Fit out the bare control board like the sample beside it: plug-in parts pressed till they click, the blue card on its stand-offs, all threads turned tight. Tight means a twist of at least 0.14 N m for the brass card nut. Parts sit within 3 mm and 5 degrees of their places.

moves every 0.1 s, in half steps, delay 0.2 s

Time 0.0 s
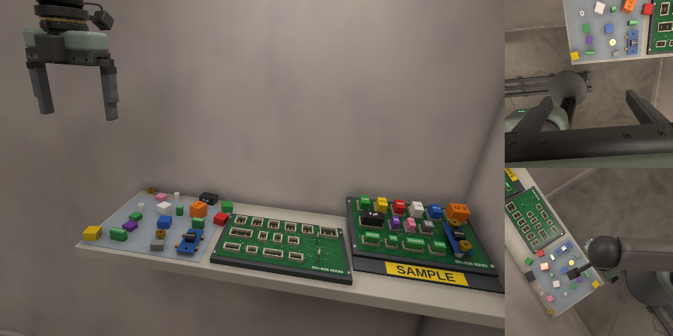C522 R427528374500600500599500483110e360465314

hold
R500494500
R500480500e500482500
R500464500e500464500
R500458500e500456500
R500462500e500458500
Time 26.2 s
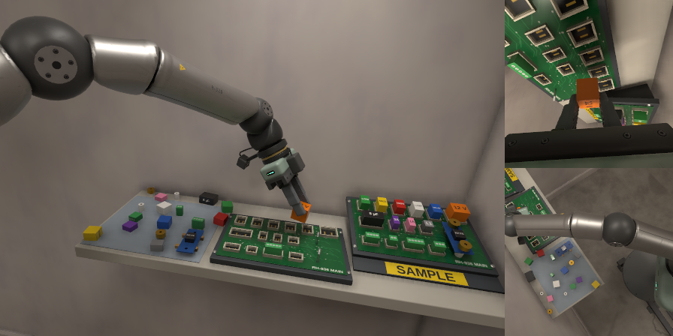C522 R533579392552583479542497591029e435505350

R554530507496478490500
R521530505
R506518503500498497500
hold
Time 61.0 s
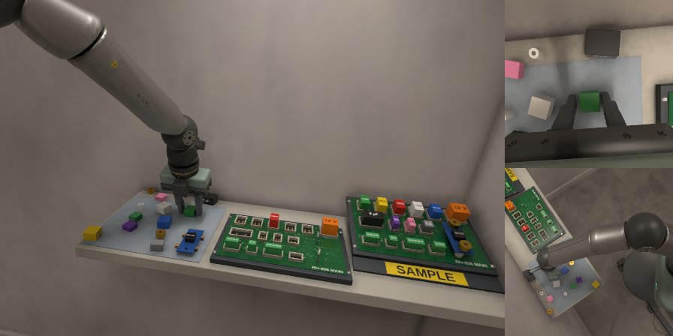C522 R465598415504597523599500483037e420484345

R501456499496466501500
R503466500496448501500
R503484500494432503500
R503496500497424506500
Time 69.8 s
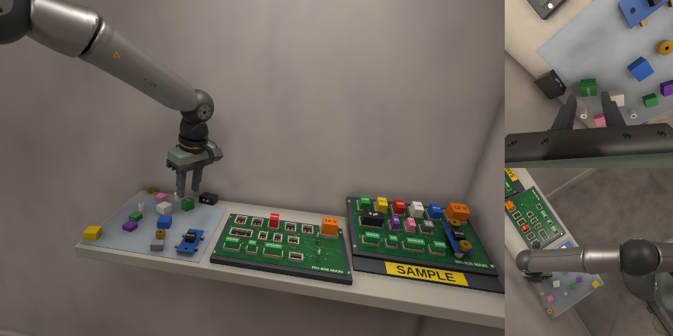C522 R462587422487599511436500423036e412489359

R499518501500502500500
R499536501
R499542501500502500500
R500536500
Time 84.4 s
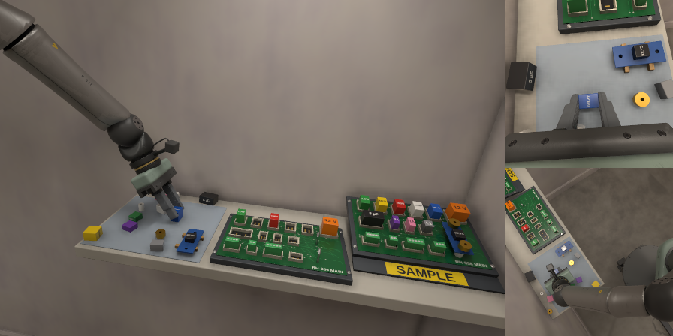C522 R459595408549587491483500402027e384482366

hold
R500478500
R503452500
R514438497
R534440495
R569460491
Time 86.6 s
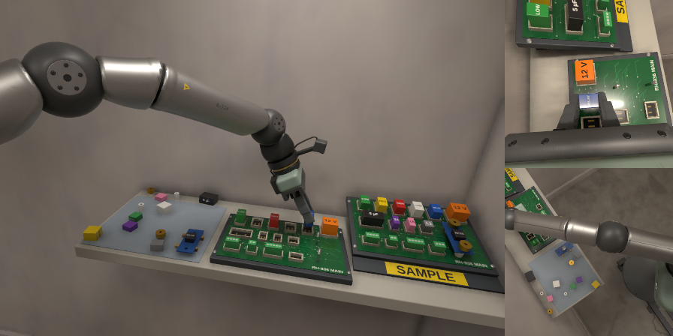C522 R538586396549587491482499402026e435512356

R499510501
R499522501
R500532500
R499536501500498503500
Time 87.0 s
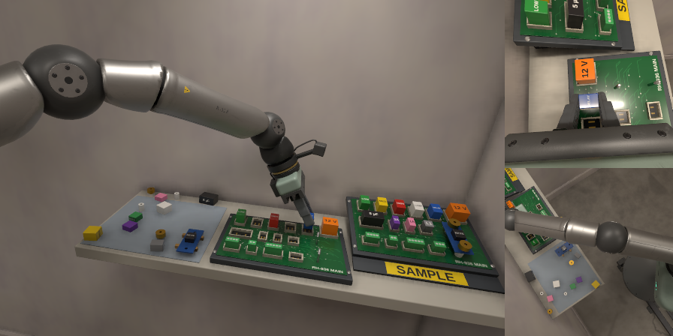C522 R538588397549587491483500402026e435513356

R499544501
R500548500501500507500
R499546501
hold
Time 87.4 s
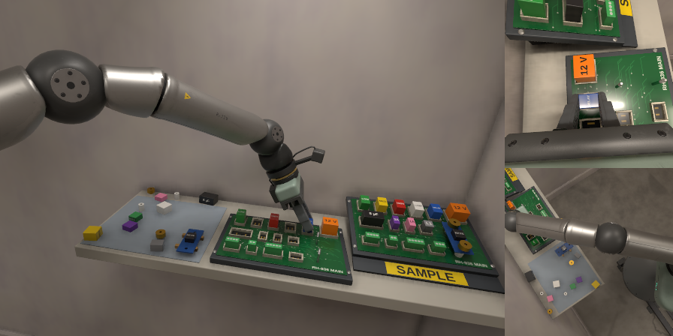C522 R538591396550586491483499401026e436514357

R499546501
hold
R499542501
R499522501500500503500
R499502501
R499498501500500500500
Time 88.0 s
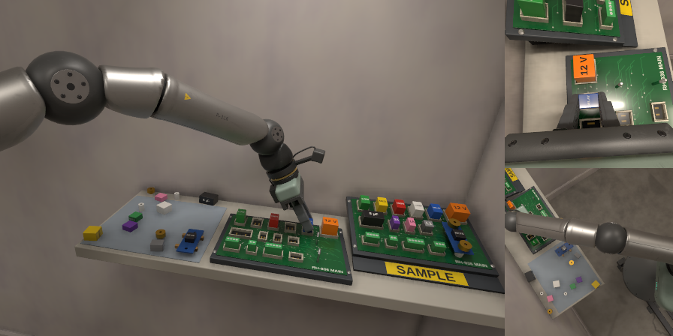C522 R538591396549586491483499401026e436515357

hold
hold
R499498501501500501510
R499498501501500501507
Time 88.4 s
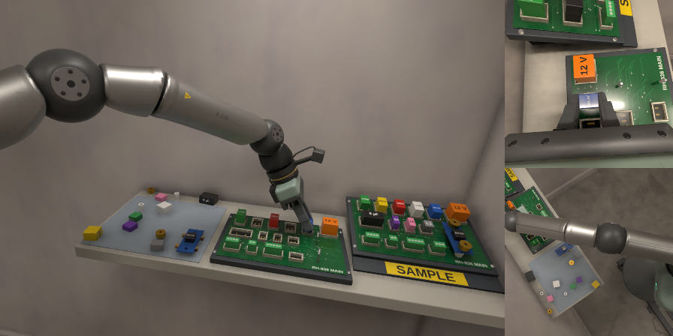C522 R538591396550586491483499401026e435514357

R501494499
R501478499
R496458499499500501500
R469450494498498516500
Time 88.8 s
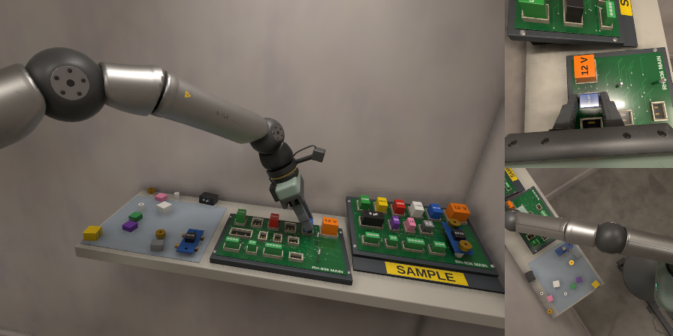C522 R538590397549587492483500401033e435513356

R441454488498498530500
R415472479499496542500
R394492477499494554493e506466461
R387500475499492557500
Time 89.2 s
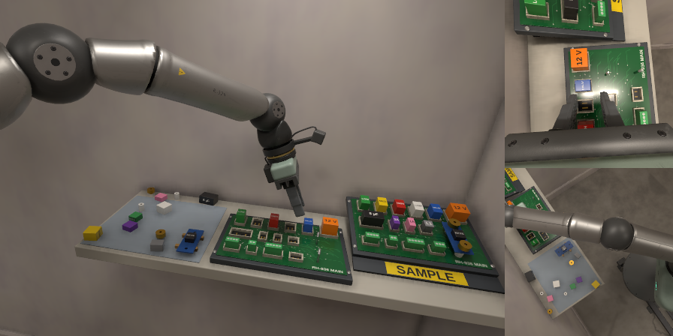C522 R529580395536593491485497401033e434506353

R386502474500492558500
R384500475500494558500
R386500474502494559500
R386500474503494558500
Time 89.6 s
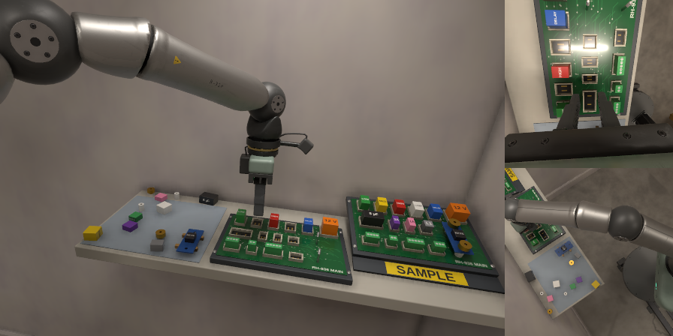C522 R504580389495600492493492401026e435499345

R386502474503494558500
R383502474505494559500
R386502474506494558500
R393506476506496555500
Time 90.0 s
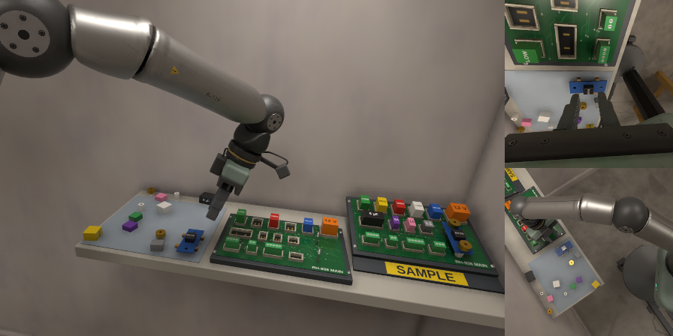C522 R482580385459591493500493400026e436497339

R406516480505496548500
R439528486502498531500
R472532494501500516500
R493522498
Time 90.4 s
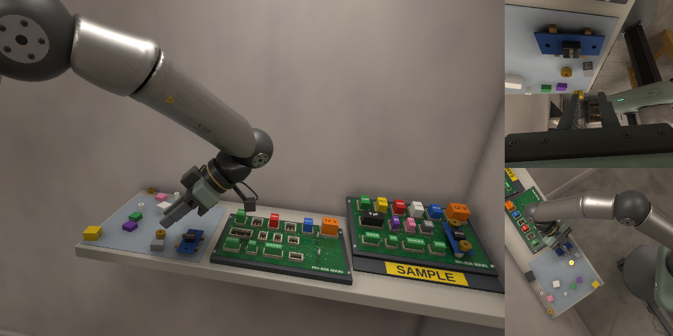C522 R457582379425566495506499400026e439497335

hold
hold
hold
R500514497
R500528497
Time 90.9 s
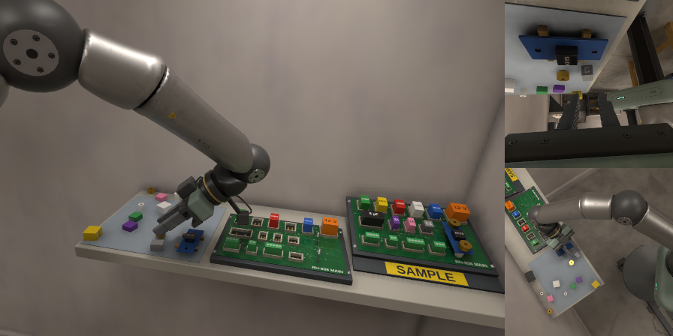C522 R456586379422563495506500400026e441500335

R500534500
R500534500
R500532500
R500524500
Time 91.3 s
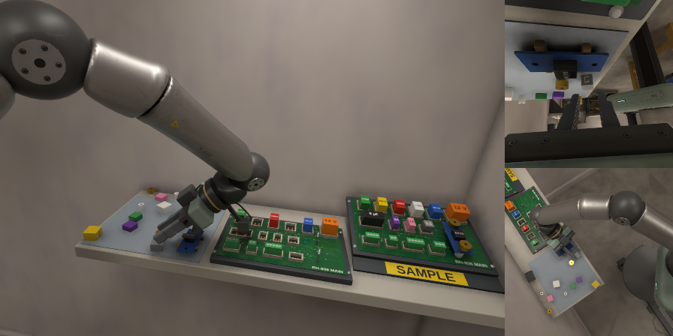C522 R456591379422563495506500400026e442502335

R500512500
hold
hold
R500500500500500500473
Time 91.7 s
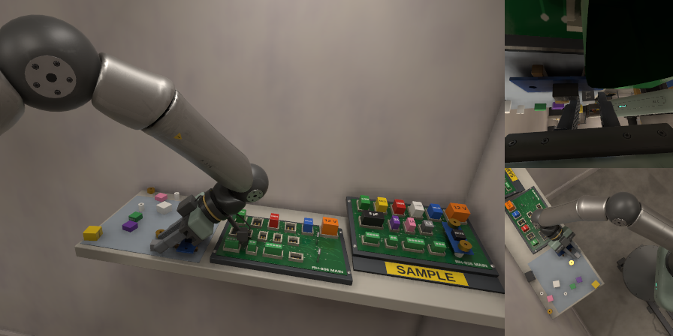C522 R456596379422563495506500400026e444505336

hold
hold
hold
hold
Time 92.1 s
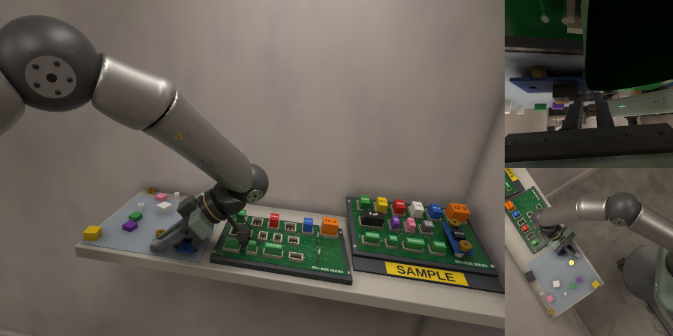C522 R456596379422563495506500400016e444505336

hold
R501480501504496499500
R506460506514492495500
R515462513536484488500
R524474522555474483500
R526484527563466478500e504478458
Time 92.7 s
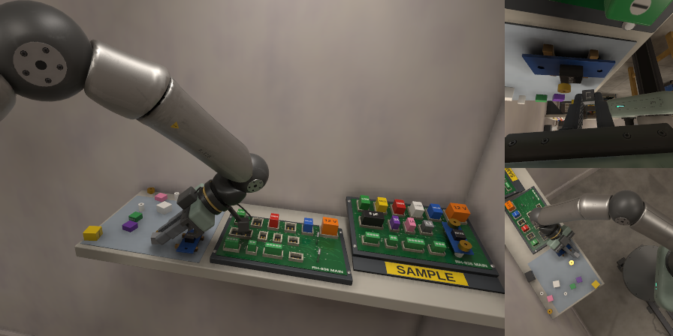C522 R457590380425566497511508401016e442502335

R528494529567462474500e505482456
R531498529566460470500e502484459
R529498530563460467500
R529498530561458463500
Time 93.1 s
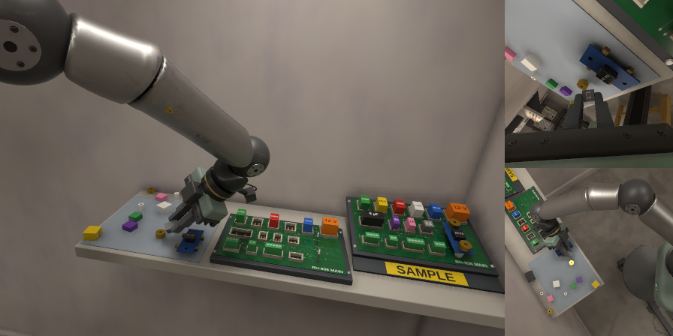C522 R463588385436576513541548423016e443497327

R529498527559458460500
R528498529556456457500
R528498529553456457500
R529498527550456454500
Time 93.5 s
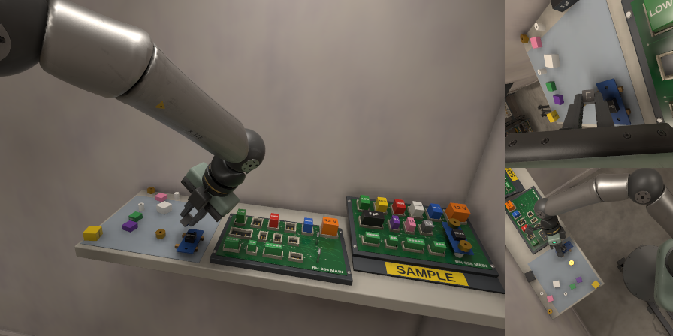C522 R469587392452582532576557468016e443494318

R531500529549456450500
R528502529545456446500
R526506527539460448500
R518516519526474464500
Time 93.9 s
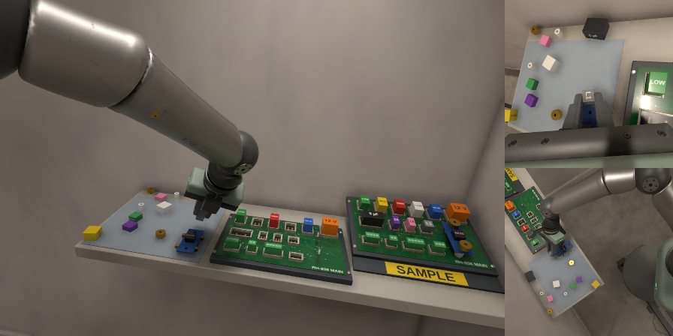C522 R476587399469581550595527515016e445495308

R511524509514488480500
R503518503
R500506500501498499500
hold
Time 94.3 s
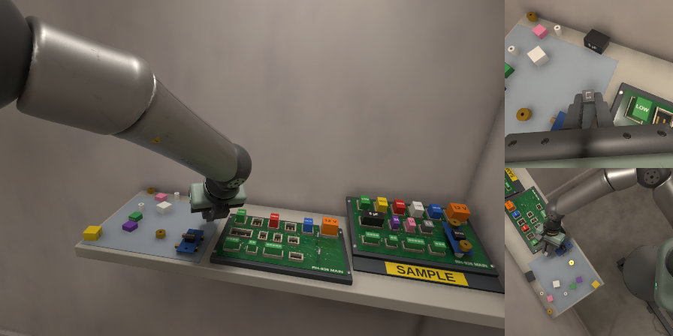C522 R479591402479578559594500534016e448500302

hold
R501514499
R501526499
R500520500
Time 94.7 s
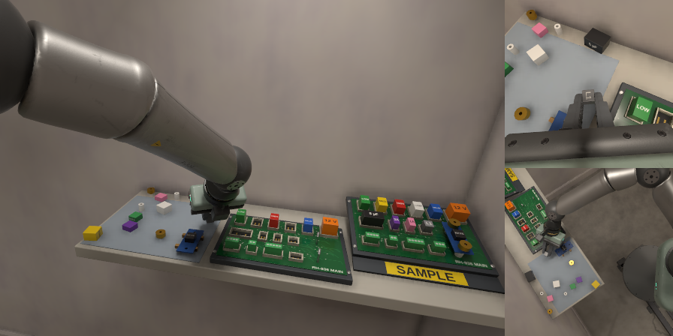C522 R479591402478578559594500535016e449500302

R499506499497500500500
hold
R500502500500500500500
hold
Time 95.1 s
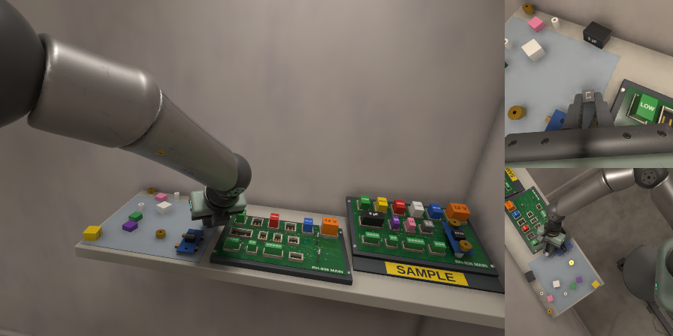C522 R479595402479578558594500535016e450502302

R500502500500500500510
hold
hold
hold
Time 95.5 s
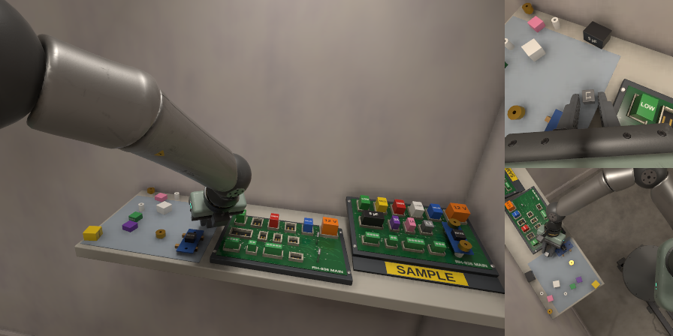C522 R479595402479578559594500535026e450502302

R500496500497500500500
R500480500493500498500
R500466500483500494500
R499470501461500485500
R497480503440500478500
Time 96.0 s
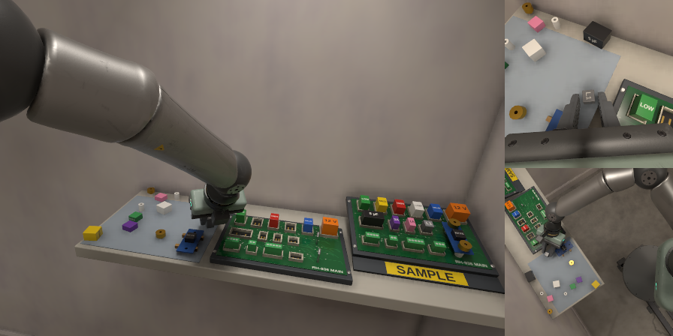C522 R479593402479579557594500535026e449500304

R499486504428500472500
R501490501426500472500
R501494501435500476500
R500496500451500481500
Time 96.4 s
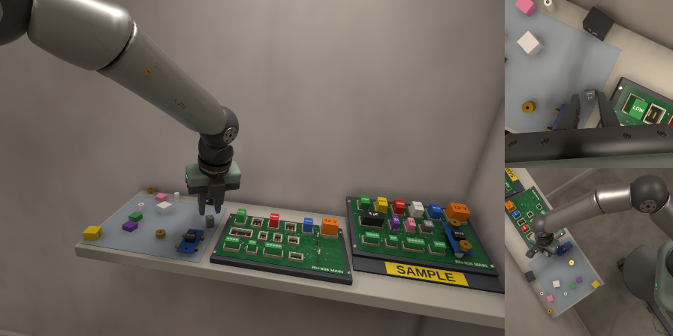C522 R479588402492598521594500535026e435488327

R501498499472500488500
hold
hold
hold
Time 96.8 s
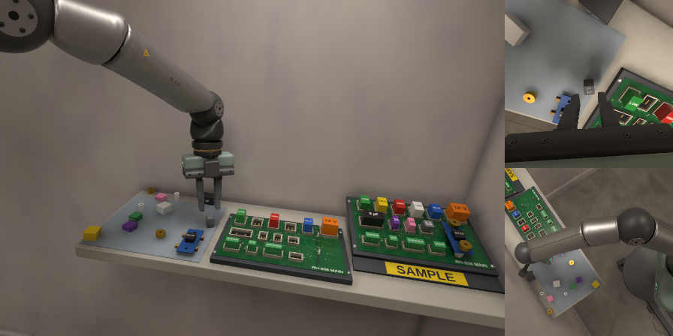C522 R479587402506599484594500535026e428491345

R499518501
R499536501
R500542500
R500534500
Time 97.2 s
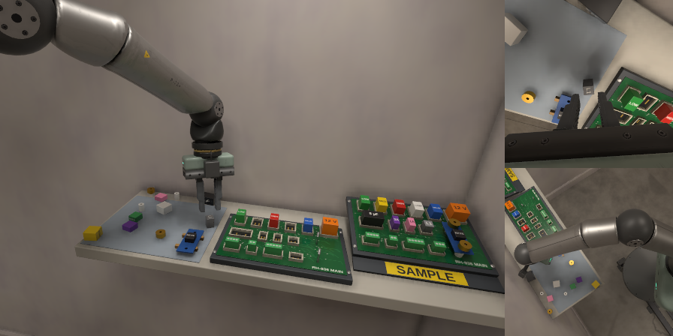C522 R479588402506598484594500535026e428492346

R500520500
hold
hold
R500500500500500500473
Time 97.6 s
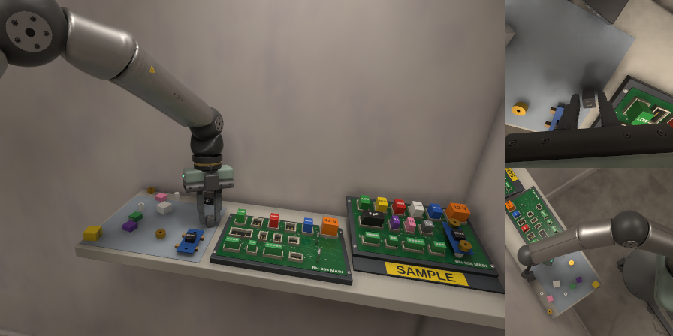C522 R479596402506598484594500535026e429494347

hold
hold
hold
hold
